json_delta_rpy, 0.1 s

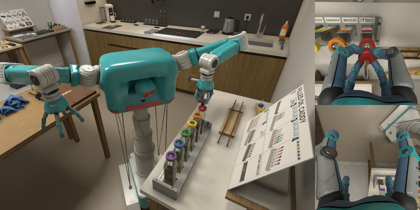R 331 -393 1140, 0 0 -100, 0 100 0, 126, tips 0 -73 123, 72 0 123, 0 72 123, -72 0 123. L 297 281 1085, 0 1 -100, -100 5 0, 26, tips 0 18 123, 20 0 122, 0 -22 123, -19 0 122. Base. Camera 1010 -206 1627, -78 25 -57, 32 95 -2

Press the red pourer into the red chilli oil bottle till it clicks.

{"left": {"position": {"x": -0.2, "y": 0.0, "z": -6.1}, "grip": 0.09, "middle": {"middle_x": 0.0, "middle_y": -1.0, "middle_z": 0.0}}}
